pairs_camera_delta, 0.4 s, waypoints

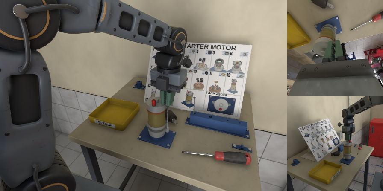R 78 13 561, 5 86 51, 83 25 -50, 7. Base. Camera 471, -6 -86 -51

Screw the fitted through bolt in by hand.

position x=+0 y=+0 z=+1 rotation rx=+0.0 ry=+0.6 rz=+0.4 grip=+26 | base forward=+0 left=+0 turn_left=+0.0
